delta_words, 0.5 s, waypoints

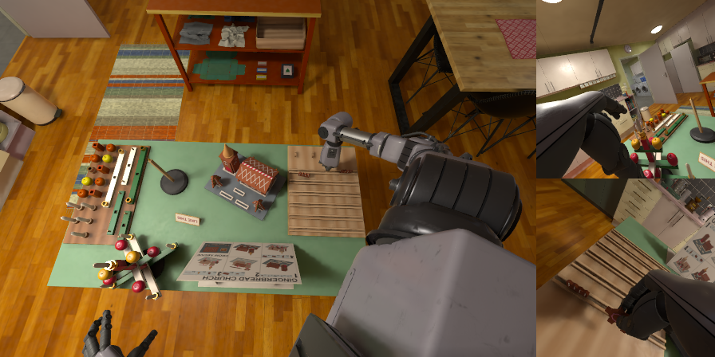R 274 905 429, 2 97 24, -8 25 -97, 2, tips 15 39 124, 21 56 126, 5 55 125, -11 40 61, -27 38 55. L -324 607 -136, -28 82 50, 79 49 -37, 96, tips 15 12 123, 26 -105 124, 5 -106 125, -16 -106 122, -40 -102 103. Base. Head -59 69. Camera 1001, 0 93 36, 100 0 0

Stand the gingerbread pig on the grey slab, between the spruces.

R left 94 up 62 near 42 tipnear 1 cw 9 tipleft 2 close 2t501510497i499492497m500495498r500502495l500502496 L right 0 B500500500 E500500
